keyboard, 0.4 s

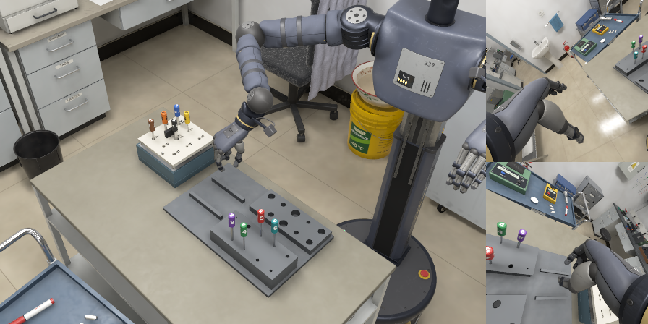R -41 1066 1110, 0 100 1, -91 1 -42, 15, tips 15 26 124, 15 68 126, 7 44 74, -10 40 66, -21 39 60. L 492 803 825, 0 100 0, 75 0 67, 96, tips 15 12 123, 21 -106 124, 4 -106 125, -13 -107 122, -28 -104 102. Base. Camera 2143, 0 69 73, 100 0 0

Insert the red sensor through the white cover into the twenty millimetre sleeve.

R> d56 f3 s76 q13 x1
